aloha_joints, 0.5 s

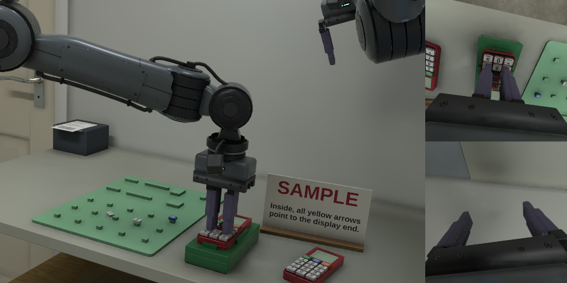R joints 30 8 -24 93 -13 -108 22, 595 -187 364, 30 -30 -91, -11 93 -34, 94. L joints 0 4 -55 85 -15 -81 69, 248 -48 64, 0 0 -100, 0 100 0, 19. Torso joints 786. Base. Camera -502 -337 406, 90 38 -24, 40 -91 8
[0.001, 0.075, -0.954, 1.479, -0.259, -1.412, 1.209, 0.20, 0.530, 0.142, -0.412, 1.617, -0.228, -1.876, 0.383, 1.00, 0.786, 0.000, 0.000, 0.000]

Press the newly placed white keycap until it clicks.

[-0.019, 0.098, -0.929, 1.517, -0.270, -1.421, 1.196, 0.20, 0.530, 0.143, -0.412, 1.617, -0.228, -1.877, 0.382, 1.00, 0.786, 0.000, 0.000, 0.000]
